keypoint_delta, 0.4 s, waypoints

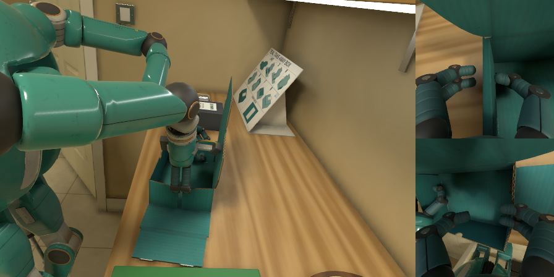R -9 394 557, 9 92 37, -4 38 -92, 46, tips 0 -33 130, 12 30 131, -12 31 131. L 44 438 748, 74 67 4, -12 19 -97, 28, tips 0 23 129, 12 -22 130, -12 -22 130. Base. Camera 466, 5 46 89, 99 -11 0

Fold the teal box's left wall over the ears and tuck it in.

R498510498499496507497502500t500500500i500504502m500503502 L496525488511491522505487512t500499500i500501500m500500500 B500501500
